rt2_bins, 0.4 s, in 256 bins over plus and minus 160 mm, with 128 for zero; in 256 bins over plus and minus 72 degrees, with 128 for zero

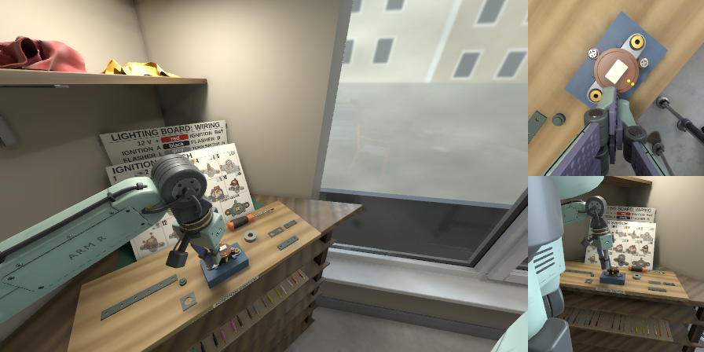R 548 -78 104, 12 -13 -98, -73 -69 1, 0. Base. Camera 235 -44 485, 77 -43 -47, -48 -87 0

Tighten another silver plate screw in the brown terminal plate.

0 127 128 129 128 128 128 223 128 128 128
